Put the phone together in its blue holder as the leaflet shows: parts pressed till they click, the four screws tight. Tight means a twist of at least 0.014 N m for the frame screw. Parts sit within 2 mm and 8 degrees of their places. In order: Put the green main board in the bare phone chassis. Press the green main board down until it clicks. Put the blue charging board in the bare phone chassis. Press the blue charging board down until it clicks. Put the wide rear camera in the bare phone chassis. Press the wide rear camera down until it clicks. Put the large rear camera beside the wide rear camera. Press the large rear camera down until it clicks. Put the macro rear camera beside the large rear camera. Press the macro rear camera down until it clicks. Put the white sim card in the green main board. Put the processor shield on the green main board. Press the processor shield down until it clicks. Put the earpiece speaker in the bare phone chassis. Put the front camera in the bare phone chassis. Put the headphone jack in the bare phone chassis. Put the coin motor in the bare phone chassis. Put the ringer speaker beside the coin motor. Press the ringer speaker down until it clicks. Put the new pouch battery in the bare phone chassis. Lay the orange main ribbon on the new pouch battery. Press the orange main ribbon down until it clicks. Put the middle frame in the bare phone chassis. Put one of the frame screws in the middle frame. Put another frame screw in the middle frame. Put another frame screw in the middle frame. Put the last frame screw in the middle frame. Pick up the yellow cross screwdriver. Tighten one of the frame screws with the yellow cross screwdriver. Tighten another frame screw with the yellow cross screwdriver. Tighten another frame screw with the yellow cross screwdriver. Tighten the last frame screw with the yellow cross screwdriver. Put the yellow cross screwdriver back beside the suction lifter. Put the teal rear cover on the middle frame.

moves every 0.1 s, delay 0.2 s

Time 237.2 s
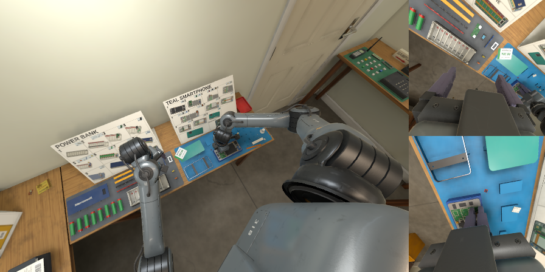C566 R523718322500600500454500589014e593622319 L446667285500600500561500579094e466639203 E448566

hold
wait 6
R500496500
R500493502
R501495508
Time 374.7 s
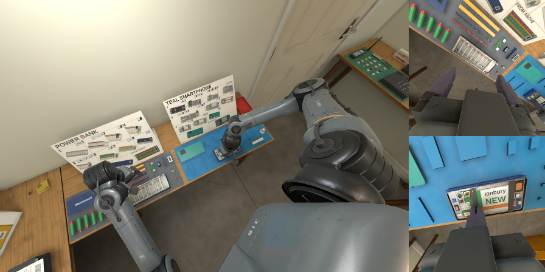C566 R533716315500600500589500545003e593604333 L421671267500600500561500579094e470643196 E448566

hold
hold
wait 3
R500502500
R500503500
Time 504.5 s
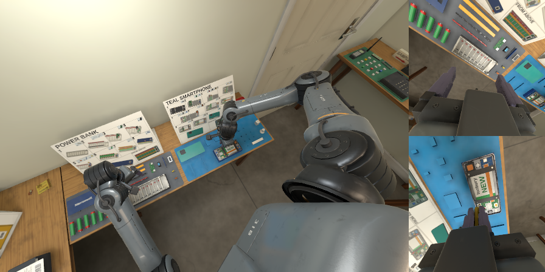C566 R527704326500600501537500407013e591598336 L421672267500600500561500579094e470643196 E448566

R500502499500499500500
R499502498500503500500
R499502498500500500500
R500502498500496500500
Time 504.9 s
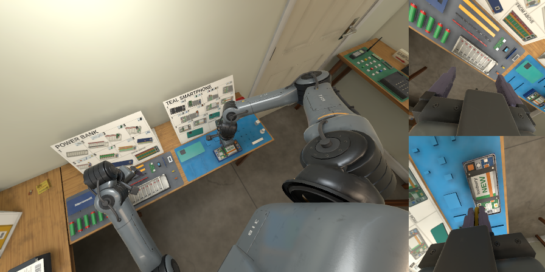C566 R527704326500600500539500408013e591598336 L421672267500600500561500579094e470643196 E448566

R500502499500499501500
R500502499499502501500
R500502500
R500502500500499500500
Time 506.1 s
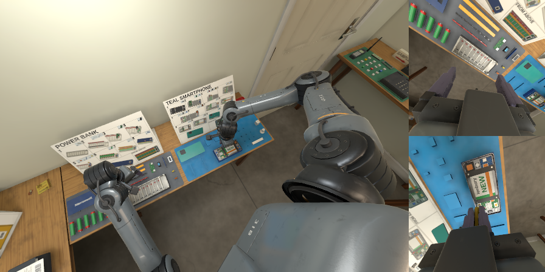C566 R527704326500600500539500408013e591598336 L421672267500600500561500579094e470643196 E448566

R499502498500500500500
R499502498500496500500
R500502499499498501500
R500502499499502501500
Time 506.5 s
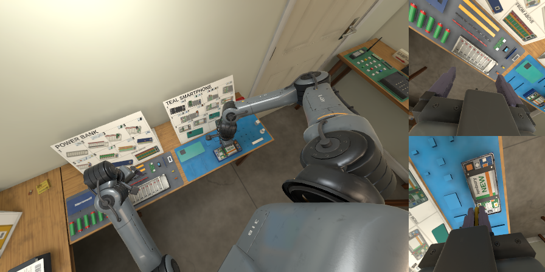C566 R527704326501600501539500408013e590599336 L421672267500600500561500579094e470643196 E448566

hold
R500502499500499500500
hold
R500502500
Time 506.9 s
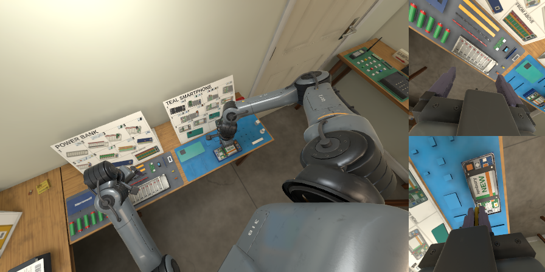C566 R527704326500600500538500407013e591598336 L421672267500600500561500579094e470643196 E448566

hold
hold
R500502499500501500500
hold
R500502499500498500500
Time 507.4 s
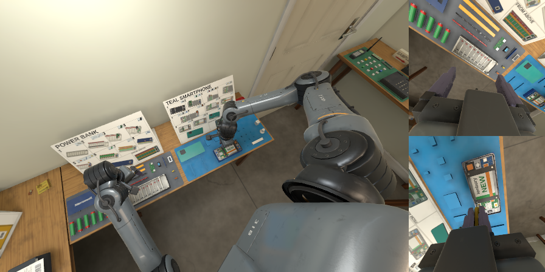C566 R527704326500600500538500407013e591598336 L421672267500600500561500579094e470643196 E448566

R499502498500496500500
R499502498500499500500
R499502498500503500500
R499502498500500501500
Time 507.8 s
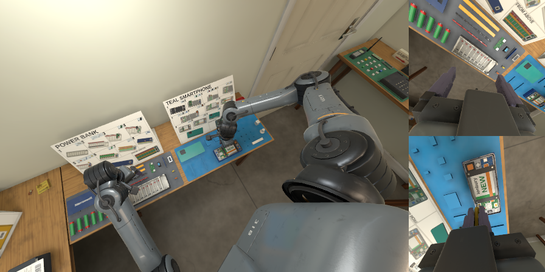C566 R527704326500600500540500408013e591599336 L421672267500600500561500579094e470643196 E448566

R499502498499496501500
R500502498499498500500
R500502499499502500500
hold
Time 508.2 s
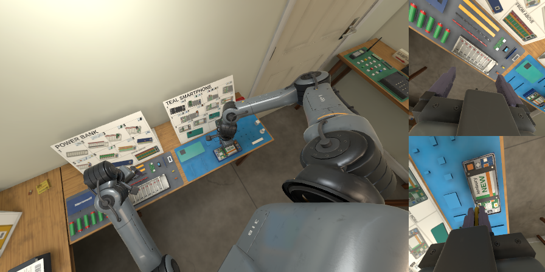C566 R527704326500600500540500408013e591599336 L421672267500600500561500579094e470643196 E448566

R500502500500499500500
hold
hold
hold
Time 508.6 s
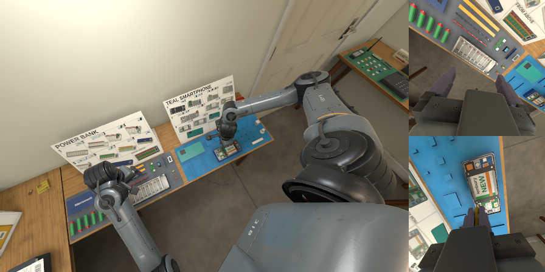C566 R527704326501600500539500408013e591599336 L421672267500600500561500579094e470643196 E448566

R500502499500501501500
R500502499500502500500
R500502499500499500500
R500502498500496500500
R500502498500499500500
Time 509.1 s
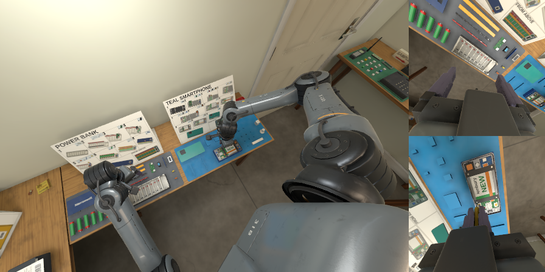C566 R527704326500600500537500407013e591598336 L421672267500600500561500579094e470643196 E448566

R500502498500502500500
R500502498499500500500
R500502497499496500500
R500502498499498500500
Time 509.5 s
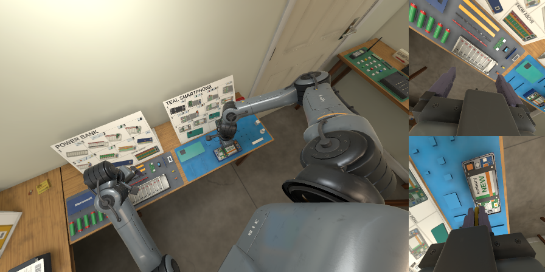C566 R527704326500600501538500408013e591599336 L421672267500600500561500579094e470643196 E448566

R500502499499502500500
R500502500
R500502500500499500500
hold
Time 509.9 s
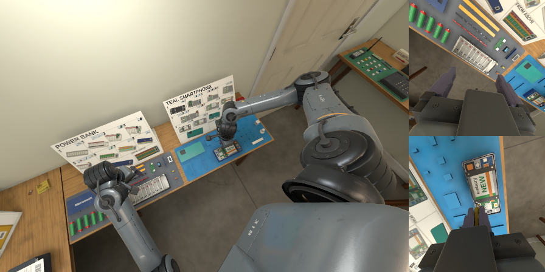C566 R527705326501600500538500408013e591599336 L421672267500600500561500579094e470643196 E448566

hold
R501501500500501501500
R501501501500502501500
R502501501500499500500
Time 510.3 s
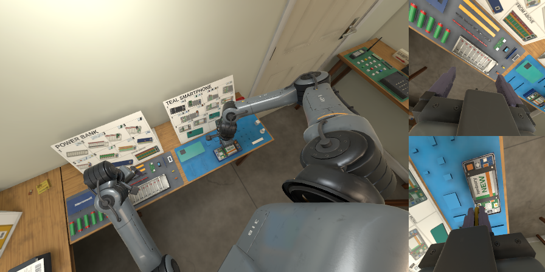C566 R527705326500600500538500408013e591598336 L421672267500600500561500579094e470643196 E448566

R502501501500496499500
R502501501501499499500
R503501501501503499500
R503501501500500499500
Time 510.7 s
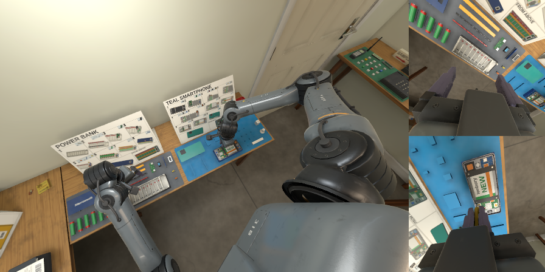C567 R527705326500600499540500408013e591598336 L421671267500600500561500579094e470643196 E448566

R503501501500497499500
R502501500501499499500
R501501500501502499500
hold
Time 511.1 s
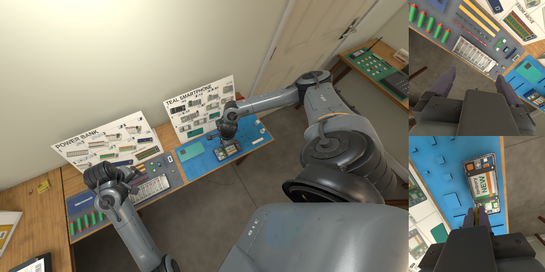C567 R527705326499600499540500408013e592598336 L421671267500600500561500579094e470643196 E448566

R500501500
R500501500500499500500
hold
hold
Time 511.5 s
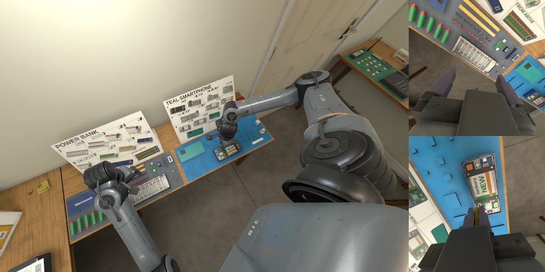C566 R527705326500600500538500408013e591598336 L421672267500600500561500579094e470643196 E448566

R501501500500501499500
R501501500500502500500
R502501500500499500500
R502501500500496500500
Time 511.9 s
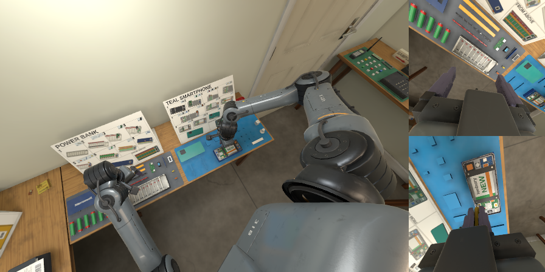C566 R527705326500600500538500407013e591598336 L421672267500600500561500579094e470643196 E448566

R503501500501499499500
R503501500501503499500
R503501500500500499500
R503501501500497499500
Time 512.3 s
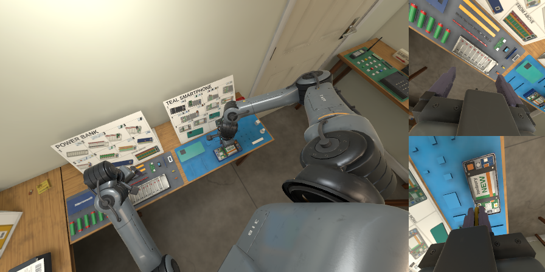C566 R527705326499600500539501408013e592598336 L421671267500600500561500579094e470643196 E448566

R502501500500499499500
R501501500500502498500e496500502
Re495500502
R500501500500500499500
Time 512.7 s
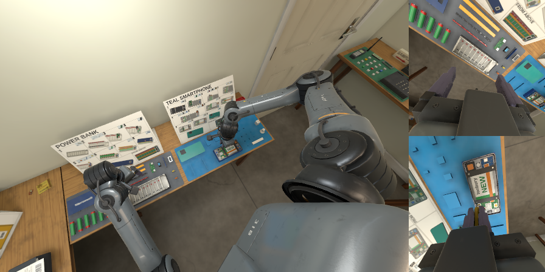C567 R527705326499600500539500408013e591598336 L421672267500600500561500579094e470643196 E448566

hold
hold
hold
R500500500
